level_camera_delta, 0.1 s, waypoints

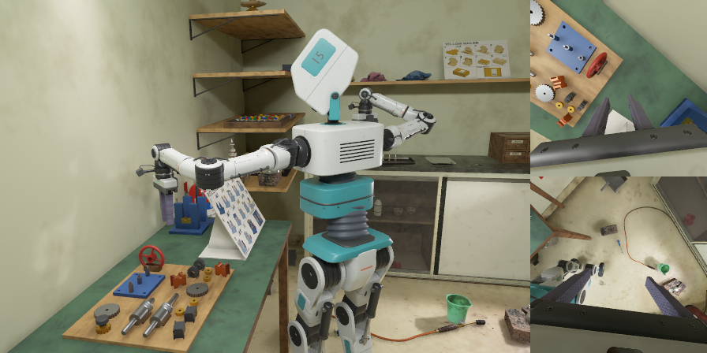R 484 321 1853, 0 100 0, 86 0 51, 128. L -378 491 1329, -1 100 -1, -56 0 83, 42. Base. Camera 659, -1 24 97, 100 2 0

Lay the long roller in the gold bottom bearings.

R500500500 L503511410499481500500 B500500500
